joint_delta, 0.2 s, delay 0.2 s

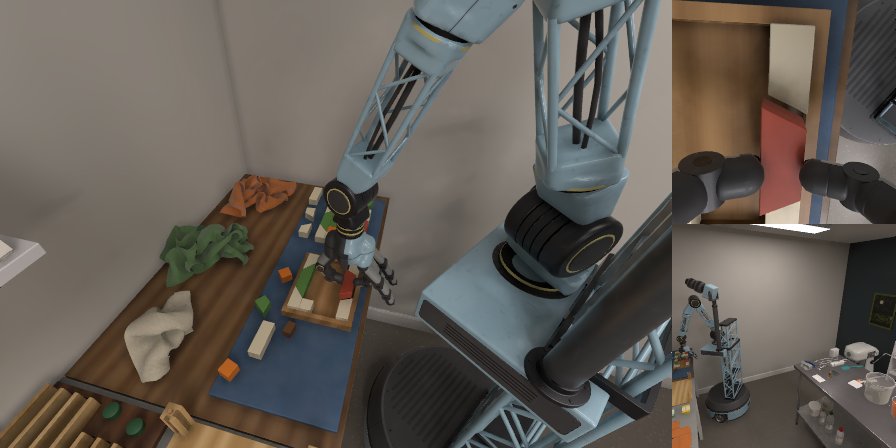R joints -68 23 -31 142 29 23 156, 354 243 67, -3 -3 -100, -82 -57 4, 22, tips 0 -25 158, 30 107 170, 0 20 160, -30 107 170. Torso joints 514. Camera 16 606 687, 56 -51 -65, -66 -75 3

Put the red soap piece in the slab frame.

R532521533504533474469485t500503499i500501499m500496499r500503498
